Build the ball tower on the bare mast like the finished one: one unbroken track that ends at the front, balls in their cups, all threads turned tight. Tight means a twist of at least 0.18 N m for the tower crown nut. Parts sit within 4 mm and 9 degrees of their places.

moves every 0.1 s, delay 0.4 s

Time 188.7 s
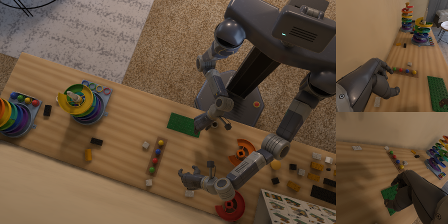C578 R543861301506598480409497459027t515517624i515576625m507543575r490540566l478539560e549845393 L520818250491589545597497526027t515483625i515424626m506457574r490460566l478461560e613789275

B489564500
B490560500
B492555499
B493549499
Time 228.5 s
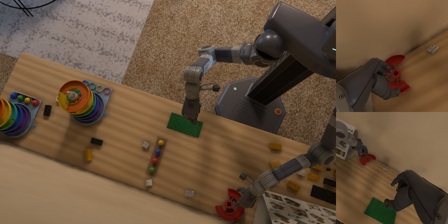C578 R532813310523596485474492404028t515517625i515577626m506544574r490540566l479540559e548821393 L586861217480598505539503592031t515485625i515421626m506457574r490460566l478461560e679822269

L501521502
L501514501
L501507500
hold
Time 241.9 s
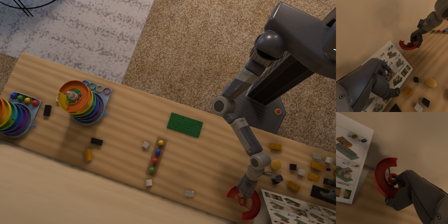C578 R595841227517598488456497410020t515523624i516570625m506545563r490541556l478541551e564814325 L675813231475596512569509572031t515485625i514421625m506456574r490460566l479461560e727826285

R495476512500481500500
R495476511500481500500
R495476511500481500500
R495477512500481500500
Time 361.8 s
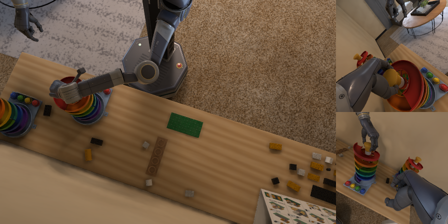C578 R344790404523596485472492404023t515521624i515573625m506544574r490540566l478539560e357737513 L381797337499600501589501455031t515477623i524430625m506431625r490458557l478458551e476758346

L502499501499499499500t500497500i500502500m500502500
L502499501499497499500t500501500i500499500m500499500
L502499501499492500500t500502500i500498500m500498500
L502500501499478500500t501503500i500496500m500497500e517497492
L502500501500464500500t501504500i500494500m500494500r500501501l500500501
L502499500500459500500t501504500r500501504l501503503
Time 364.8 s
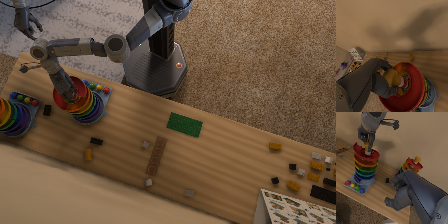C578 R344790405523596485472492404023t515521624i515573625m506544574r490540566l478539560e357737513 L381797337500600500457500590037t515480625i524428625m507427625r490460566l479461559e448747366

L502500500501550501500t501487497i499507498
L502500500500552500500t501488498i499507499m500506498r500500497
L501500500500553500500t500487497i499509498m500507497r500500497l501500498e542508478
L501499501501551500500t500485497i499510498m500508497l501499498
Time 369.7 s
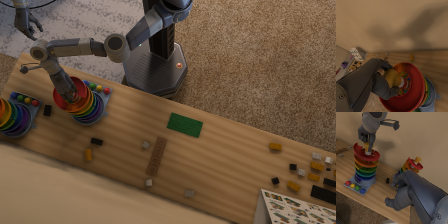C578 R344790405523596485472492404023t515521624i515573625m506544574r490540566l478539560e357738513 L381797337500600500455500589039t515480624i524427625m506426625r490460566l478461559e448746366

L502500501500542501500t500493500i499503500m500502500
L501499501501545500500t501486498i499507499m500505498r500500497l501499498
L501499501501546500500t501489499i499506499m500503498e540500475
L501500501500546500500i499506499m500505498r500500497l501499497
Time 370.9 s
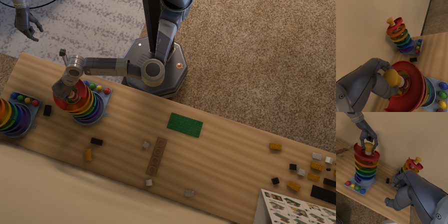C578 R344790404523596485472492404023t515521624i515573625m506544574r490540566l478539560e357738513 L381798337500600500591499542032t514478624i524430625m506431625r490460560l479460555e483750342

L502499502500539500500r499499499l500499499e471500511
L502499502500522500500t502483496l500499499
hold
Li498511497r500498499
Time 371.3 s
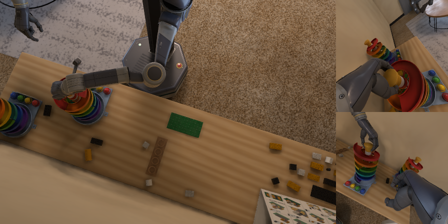C578 R344790404523596485472492404023t515521624i515573625m506544574r490540566l478539560e357738513 L381798337500600500599500489032t515477624i524430625m506431625r490459557l479459552e483757343

hold
Lt501489498i499507499m500507498r500499500
Lt500497500i500502500m500502500r500501500
L502499502499499499500t500501500i500499500m500499500
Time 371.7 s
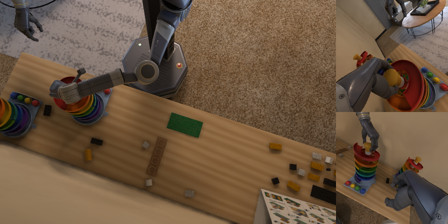C578 R344790404523596485472492404023t515521624i515573625m506544574r490540566l478539560e357738513 L381798337499600501589501455031t514477624i524430625m506431625r490458556l478458551e476757346

L502499502499497499500t500502500i500498500m500498500r500501500
L503499502499490499500t501503500i500496500m500496500
L503500501499475499500t501504500i500493500m500493500r500501501l500501501
L502500499499462500500t501505500i500495500m500493500r500501502l500502504
L502499500500459500500t501503501i500497500r500501506l500501503e518487493
L502499500500460500500t500501501m500499500r500501505l501501505
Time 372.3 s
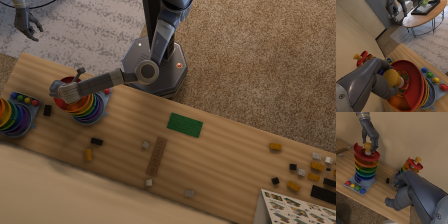C578 R344790404523596485472492404023t515521624i515573625m506544574r490540566l478539560e357738513 L381798337499600500590501456036t514480624i524429625m506429625r490458556l478458551e476757345

L501499500500460500500t500499500
L500499501500458501500t500499500r500500502l500500503
L501499501500456501500r500500502l500500502
L502499501500453500500r500500502
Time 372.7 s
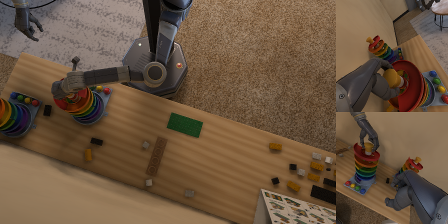C578 R344790404523596485472492404023t515521624i515573625m506544574r490540566l478539560e357738513 L382798337500600500600500504047t515485624i524423625m506422625r490459559l478460554e485754342

L501499501500449500500r500500502
L501499500500446500500r500500502l500500501e455495523
L501499500500446500500r500500502
L501499501500449500500
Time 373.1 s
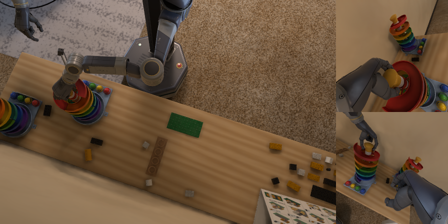C578 R344790404523596485472492404023t515521624i515573625m506544574r490540566l478539560e357738513 L381798337500600500578500562046t515484624i524423626m506422625r490460563l478460557e481748343

Re499501498 L502500502500454499500l501501501e456501537
L503500501500461499500
L503499501500476500500
hold
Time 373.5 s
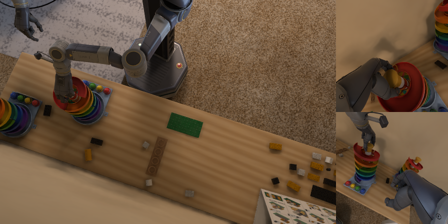C578 R344790404523596485472492404023t515521624i515573625m506544574r490540566l478539560e357738513 L381797337499600500511500599046t515484624i524423626m506422625r490460565l478460559e463745352

hold
hold
Lt500496500i500505500m500504500
L501500501500501500500t500495500m500505500
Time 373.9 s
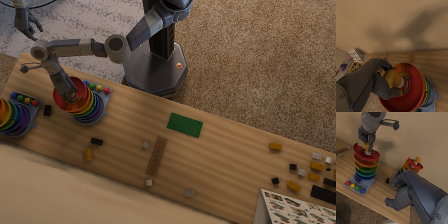C578 R344790404523596485472492404023t515521624i515573625m506544574r490540566l478539560e357738513 L381797337500600500458500591046t515484624i524423626m506422625r490460566l479461560e448746366

Lt500495500i500506500m500505500
L502499501500502500500t500495500i500506500m500505500
L502499501500503500500t500501500i500506500m500505500
L502499500500507500500i500501500m500505500
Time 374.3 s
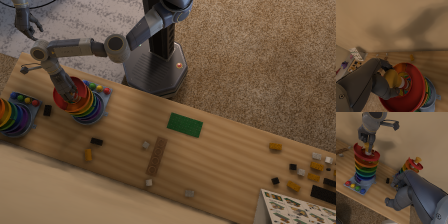C578 R344790404523596485472492404023t515521624i515573625m506544574r490540566l478539560e357738513 L382798337500600500455500589045t515483624i524423626m506423625r490460566l479461560e448746366

L502499500500522500500t500498500i499502500m500501500
L501499501500537501500t501488498i499505499m500502499r500500499l500500499e533497468
L502500501501545501500t501480496i499509498m500506497r500500497l500500497
L502500500501550500500t501483496l501500497e544499469
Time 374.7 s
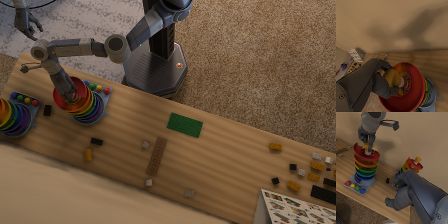C578 R344790405523596485472492404023t515521624i515573625m506544574r490540566l478539560e357738513 L381798337500600500457500590035t515479625i524429626m506429625r490460566l479461560e449746365

L502500500500553500500i499509498m500507498r500500497
L502500500500553500500t501483496i499510497m500508497r500500497l501499497e544507478
L502499500501550500500t501481495i498511497m500509497
L501499501501546500500t501480495i498512497r500500497e528506489
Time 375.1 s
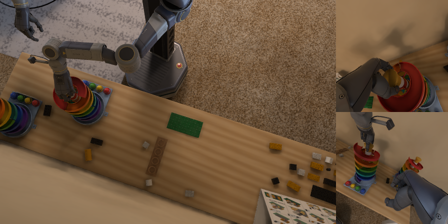C578 R344790404523596485472492404023t515521624i515573625m506544574r490540566l478539560e357738513 L381798337500600500506500600033t515478624i524430626m506430625r490460565l479461559e462746353

L501499501501543501500r500500497l500500498
L501499500501541500500m500510496l500500498
L501499501501540500500e499516501
L502499501500540500500r500499498l500499498
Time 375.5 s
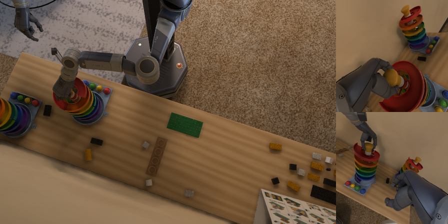C578 R344790404523596485472492404023t515521624i515573625m506544574r490540566l478539560e357737513 L381798337501600499575500566031t516477624i524430625m506431625r490460561l479460555e480748343

L502499501500542500500
L502499501500541500500
L502499501500527500500m500510497r499499499l500499499
hold
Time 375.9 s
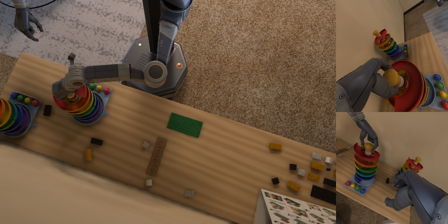C578 R344790404523596485472492404023t515521624i515573625m506544574r490540566l478539560e357738513 L381798337500600500600500508031t515477624i524430625m506431625r491460558l479460553e485753342

Lt501484497i499511498m500509498r499499499
Lt500488498i499509498m500507498r500498499
Lt500490498i499507498m500506498r500499500
Lt500496499i499503499m500502499
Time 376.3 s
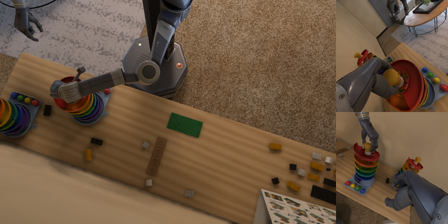C578 R344790404523596485472492404023t515521624i515573625m506544574r490540566l478539560e357738513 L381798337500600500591501458031t515477624i524430625m506431625r491459557l479459551e477757345

L502499501t501500500i500499500m500499500r500501500
L502499501500498500500t500501500i500498500m500498500r500501500
L502499501500494500500t500502500i500497500m500497500
L502499501500480500500t500503500i500496500m500496500e514495493
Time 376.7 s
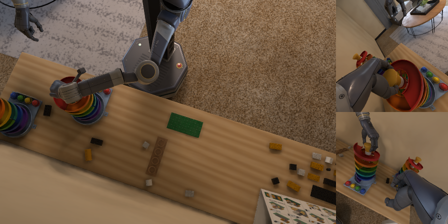C578 R344790404523596485472492404023t515521624i515573625m506544574r490540566l478539560e357738513 L381798337500600500589500455032t515477624i524430625m506430625r490458556l478458551e476757346

L501499500500466500500t501505500i500494500m500494500r500500503l500501501
L502499501500460500500t501506500r500501504l500502505
L502499501500460500500t501503500r500501507l500502504
L501499501500460500500l501501506
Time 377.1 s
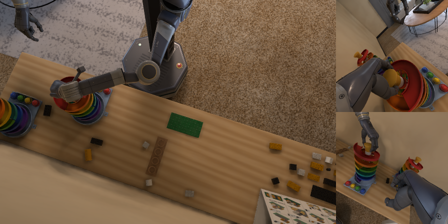C578 R344790404523596485472492404023t515521624i515573625m506544574r490540566l478539560e357738513 L381798337500600500591500459036t514479624i524428625m506428625r490459556l478458551e477757345

L501500501500459500500r500500504
L501499501500458501500r500500502l501501504
L501498500500455501500r500500502l500500502
L501499500500453500500r500500502
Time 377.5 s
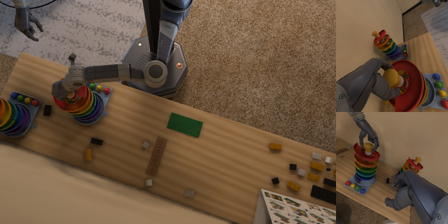C578 R344790404523596485472492404023t515521624i515573625m506544574r490540566l478539560e357738513 L382798337501600500598499521048t515485624i524422625m506422625r490460562l478460555e485752342

L501499500500452500500
L501499501500452500500e458496523
L501499501500451500500
L502499501500452500500
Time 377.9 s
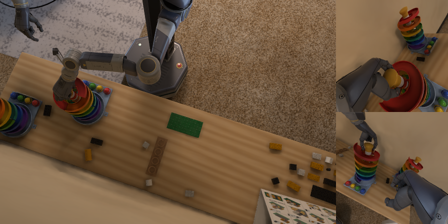C578 R344790404523596485472492404023t515521624i515573625m506544574r490540566l478539560e357738513 L382798337500600500565500576048t515485624i524422625m506422625r490460565l479461559e479746344

L502500501500458500500
L502501501500464499500e464501537
L503501501501469499500
L502498501500481500500
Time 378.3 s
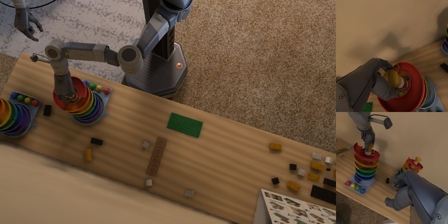C578 R344790404523596485472492404023t515521624i515573625m506544574r490540566l478539560e357738513 L381798337499600500497500600048t515485624i524422625m506422625r490460566l479461559e462744353

hold
hold
L503500500
Lt500496500i499504500m500504500
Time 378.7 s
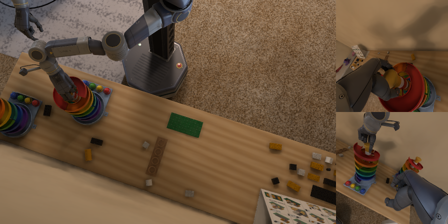C578 R344790404523596485472492404023t515521624i515573625m506544574r490540566l478539560e357738513 L381798337500600500448500585048t515485624i524422625m506422625r490460566l479461559e446745368

Lt500495500i499505500m500505500
Lm500505500
L502499501500501501500t500496500i500505500m500505500
L502499501500502501500i500504500m500505500
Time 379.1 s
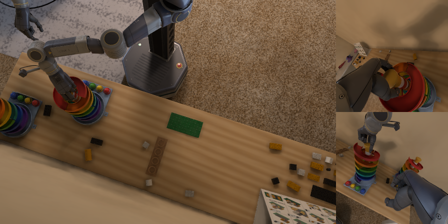C578 R344790404523596485472492404023t515521624i515573625m506544574r490540566l478539560e357738513 L381798337500600500446500584047t515485624i524422625m506422625r490460566l479461559e445746371

L503499500500503500500t499497500i500504500m500505500
L502499500500506500500t499501500i501500500m501500500
L502499501500518500500t500493499i500503499m500503499r500500499
L502500501500531500500t501484497i499507498m500506497r500500497l500500497
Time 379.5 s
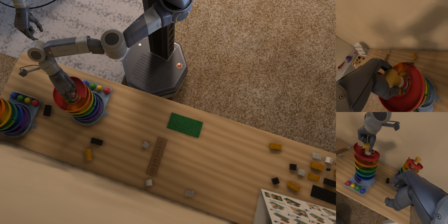C578 R344790405523596485472492404023t515521624i515573625m506544574r490540566l478539560e357738513 L381798337500600500447500585037t516480624i523427625m506428625r490460566l479461559e445746370

L502500500501538500500l501500497
L502499500501543500500i499507499m500507498r500500497e539496468
L502499500500546500500t501484497i499508499m500508498r500500497l501499498
L502500500500547501500t501482496i499509499m500509498l500500498e542500474
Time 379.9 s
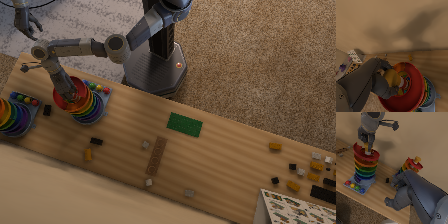C578 R344790405523596485472492404023t515521624i515573625m506544574r490540566l478539560e357738513 L381798337500600500465501594034t515479624i524429625m506430625r490460566l479461559e449745365

L502500500501548501500t501480495i499510498m500510497r500500497l500500498
Re499501498 L502500500501548500500r500500497l500500498e537508483
L501500500501546500500l500499498
L501500501501543500500r500499497l500499498e521508492
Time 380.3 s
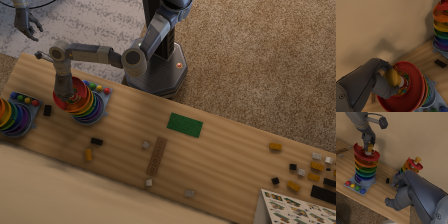C578 R344790404523596485472492404023t515521624i515573625m506544574r490540566l478539560e357737513 L381798337501600500531500595032t516478624i524430625m506431625r490460562l479460556e466744351

L501500501501541500500
L501500501500540500500
L502500501501540500500r499499499l500499499
L502500501501541500500t499487498i499507499m500507498e486514505
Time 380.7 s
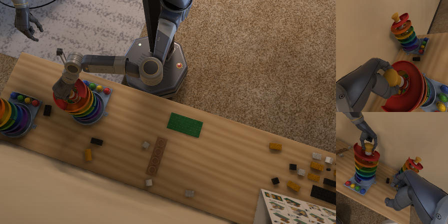C578 R344790404523596485472492404023t515521624i515573625m506544574r490540566l478539560e357738513 L381798337501600500581500559032t516477624i524430625m506431625r490460559l479460553e482747343

L502500501500543500500t499485497i499508498m500508497r499499499l500499499
L502499502500536500500t498482496i499510498m500509497r500499499
L502499502500519500500t497480495r500498499
hold
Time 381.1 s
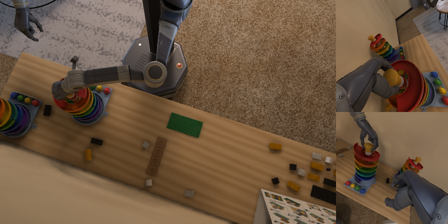C578 R344790404523596485472492404023t515521624i515573625m506544574r490540566l478539560e357738513 L381798337500600500600500494032t517477624i524430625m506431625r490459557l478459552e485754342

L502499503500502500500t495481495
hold
hold
L502499502t497489498i500506499m500505499
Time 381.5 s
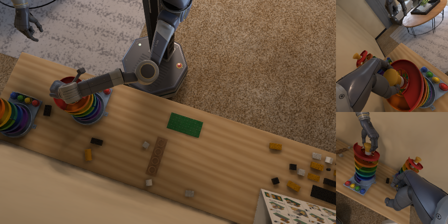C578 R344790404523596485472492404023t515521624i515573625m506544574r490540566l478539560e357738513 L381798337500600500589500455032t519477624i523429625m506432625r490457556l478458551e477756345

L502499502499500500500t500499500i500501500m500501500
L502499502499498500500t500501500i500499500m500499500
L502499502500493499500t500502500i500497500m500497500
L502500501500479499500t500503500i500496500m500496500
L502500500499465500500t500504500i500495500m500493500r500501502l500501501e522491491
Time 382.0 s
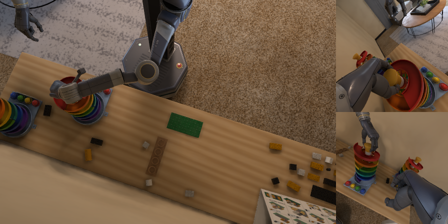C578 R344790404523596485472492404023t515521624i515573625m506544574r490540566l478539560e357738513 L381798337500600500589501455032t519477624i523429625m505432625r490457556l478458551e476756345

L502499500500460501500t498505500i500496500m501494500r500502504l501502503
L502498500500460501500t497502500r500504505l501502506
L501499501500461500500r500502506l500501504
L501499501500460500500r500500504
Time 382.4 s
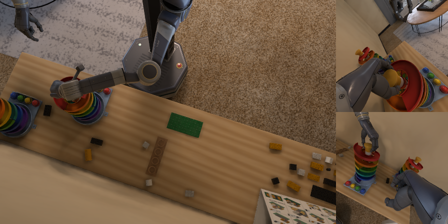C578 R344790404523596485472492404023t515521624i515573625m506544574r490540566l478539560e357738513 L381798337501600500595499470038t519481624i524426625m505429625r490457556l478458551e480756344

L501500501500459500500r500499503l500500502
L501499500500457501500r500500502
L501498500500454501500r500500502
L501499500500453500500r500500502l500500502
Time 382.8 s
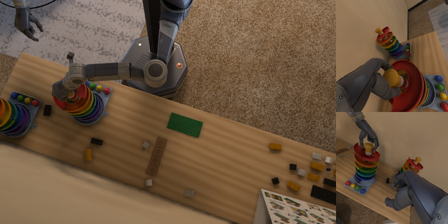C578 R344790404523596485472492404023t515521624i515573625m506544574r490540566l478539560e357738513 L382798337500600500596500529046t516484624i524423625m506423625r490460561l478460556e485749342

L501499501500453500500t499500500e457496523
L501499501500453500500l501500501
L502499501500454500500l501501501
L502501502501457500500e460505534
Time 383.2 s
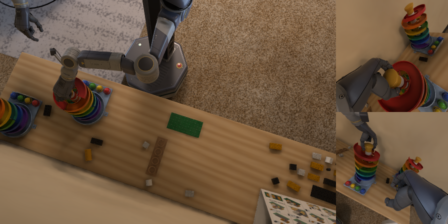C578 R344790404523596485472492404023t515521624i515573625m506544574r490540566l478539560e357738513 L382798337500600500558500582046t516484624i524423625m506423625r490460565l478460558e476744345

L502500501500460500500
L503499501500473499500
L503500502500490500500
L503500501500498500500
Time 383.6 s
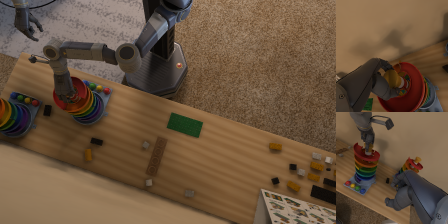C578 R344790404523596485472492404023t515521624i515573625m506544574r490540566l478539560e357738513 L381798337500600500491500600046t515484624i524423625m506423625r490459566l479460559e458744356

L503500500500500500500
Lt500499500i500502500m500502500
Lt500495500i500505500m500505500
L501499500500501500500
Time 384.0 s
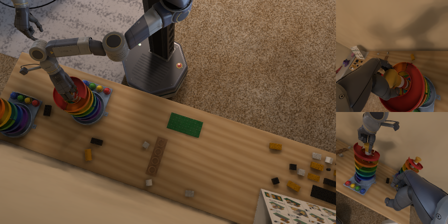C578 R344790405523596485472492404023t515521624i515573625m506544574r490540566l478539560e357738513 L381798337500600500452500588046t515484624i524423625m506423625r490459566l479461560e447745367

L501499500i500505500m500505500
L502499500500502500500t500496500i500505500m500505500
L502499500500503500500t500501500i500505500m500505500
L502499500500504500500i500500499m500505500
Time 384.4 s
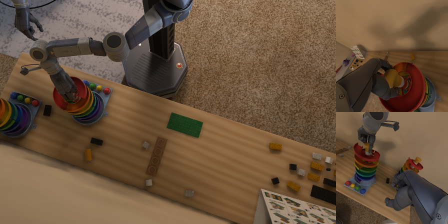C578 R344790404523596485472492404023t515521624i515573625m506544574r490540566l478539560e357738513 L382798337500600500452500588043t515483624i524424625m506424625r490459566l479461560e447745367

L502499501500515501500t500495499i500502499m500502499
L501499501500530501500t501485498i499505499m500504498r500500498l500500498e526493472
L501499500500539500500t501483497i499507499m500505498r500500497l501500497
L502499500500544500500i499508499m500507498
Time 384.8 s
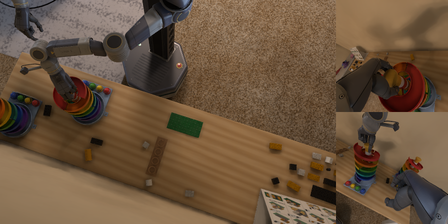C578 R344790404523596485472492404023t515521624i515573625m506544574r490540566l478539560e357738513 L381798337500600500455500589035t515480624i524429626m506430625r490459566l479461560e448745367

L500499500501546501500t498483496i499510498m501508497r500500497l501499497e540499472
L501500500501547500500t496482496i499512498m500509497r500500497
L503499500501547500500t494482495m500510496l500500498e540505479
L503499500501547501500t491482496r500500497l500500498
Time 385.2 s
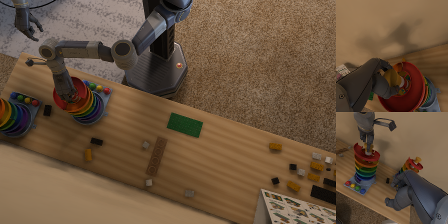C578 R344790404523596485472492404023t515521624i515573625m506544574r490540566l478539560e357738513 L382798337501600500492500600033t517478624i523429625m505431625r490460564l479461558e458743356

L502499500501546501500t488483495i499511497l500500498e530511489
L502499500501544501500e521510492
L500499502501543501500t490483495i499514496r500499497l500499498
L499499505501542500500m502506498
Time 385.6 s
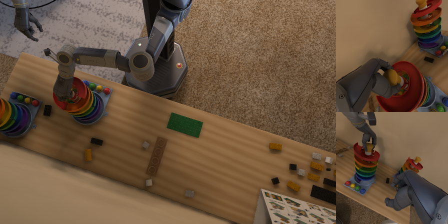C578 R344790404523596485472492404023t515521624i515573625m506544574r490540566l478539560e357738513 L381798337501600500558500581030t523476624i523430626m505431625r490460561l479460555e475744346

L499498508501541500500t500487497i500517496
L500498510501542500500t503488498m501501500r499499499l500499499
L501498512502544499500t505491499i499517496e472510511
L502498510502535500500i499515497r500499499l500499499e471501510
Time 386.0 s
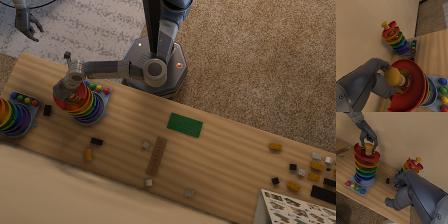C578 R345790404523596485473492404023t515521624i515573625m506544574r490540566l478539560e357737513 L382798335501600499593500536028t514475623i523427626m505435624r490460559l479460553e486749342

L503499510502518500500t502487497i499513497r500498499e484499506
Le492501503
Li500514497
hold
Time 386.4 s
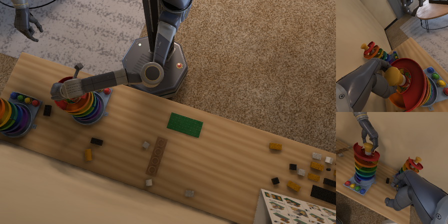C578 R344790404523596485472492404023t515521624i515573625m506544574r490540566l478539560e358738514 L381798334500600499595500469025t512473623i523428625m506437624r490458557l478459551e480755344

L505498510t500493499i500508499m500501500
L505497510t500501500i499500500m501500500
Lt500502500i500499500m500498500
Lt500503500i500498500m500497500
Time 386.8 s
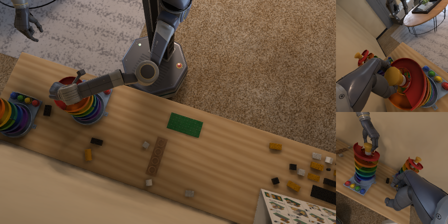C578 R344790404523596485472492404023t515521624i515573625m506544574r490540566l478539560e358738514 L381798335499600499590501456026t513474623i523427625m506437624r490457556l478458551e477755345

Lt501503500i500497500m500496500
Lt501508500i500493499m501488500r500501502l500501501
L503499505500501499500t503517501i501486500m502479500r500502506l501503503
Lt503518500i501491500m502478499r500501504l500501504
Lt502510500m501488500r500502506l500501503
Lt501503500m500499501r500501505l500499504
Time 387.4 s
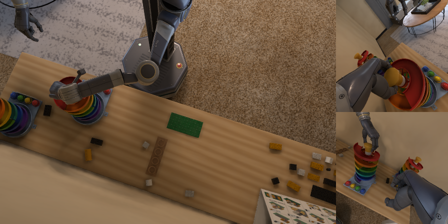C578 R344790404523596485472492404023t515521624i515573625m506544574r490540566l478539560e358738514 L381798336499600500589501455035t512478623i522424626m505432625r490457556l478458551e477755345

L503499499l501501505
L503491500
L502482501i501500500r500500501
L503472498t500499500m500501500r500500501
